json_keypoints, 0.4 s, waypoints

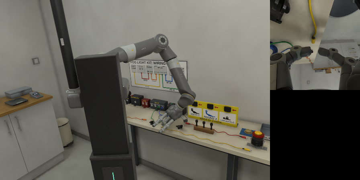R 260 -318 44, 25 55 -79, -83 54 11, 15, tips 0 -21 158, 30 125 157, 0 18 160, -30 125 157. Base. Camera -985 -242 733, 95 9 -31, 6 -99 -10
{"arm": {"points": [229.7, -384.4, 139.3, 274.8, -327.5, 42.2, 245.5, -308.4, 46.2], "thumb": [0.0, -20.5, 157.6], "index": [30.3, 124.7, 156.6], "middle": [0.0, 18.0, 160.2], "ring": [-30.3, 124.7, 156.7]}, "base": [0.0, 0.0, 0.000]}

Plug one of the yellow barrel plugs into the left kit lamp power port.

{"arm": {"points": [233.1, -376.1, 112.7, 278.0, -319.1, 15.6, 250.3, -300.7, 19.4], "thumb": [0.0, -18.4, 157.6], "index": [30.3, 124.8, 157.0], "middle": [0.0, 16.0, 160.2], "ring": [-30.3, 123.8, 157.6]}, "base": [0.2, 0.0, 0.000]}
